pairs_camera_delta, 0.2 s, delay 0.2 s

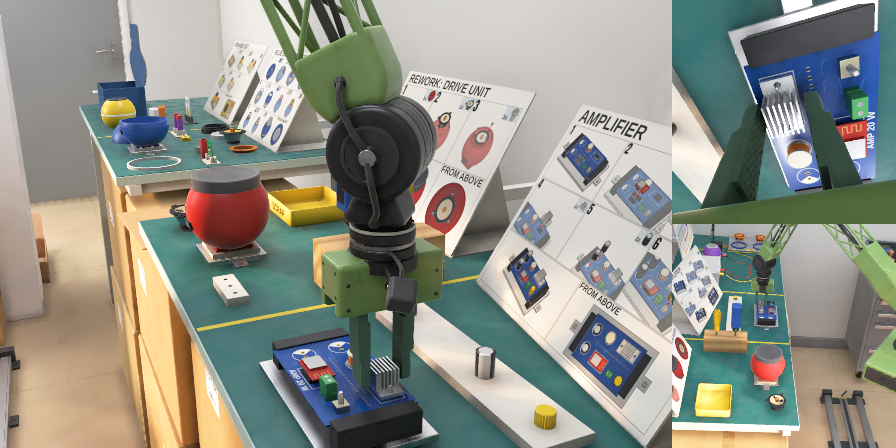R 47 159 712, 1 95 30, -92 13 -37, 34. Base. Camera 1333, -1 -95 -31

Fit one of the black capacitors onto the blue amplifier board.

position x=+6 y=-34 z=-8 rotation rx=+0.0 ry=-2.9 rz=-0.9 | base forward=+0 left=+0 turn_left=+0.0
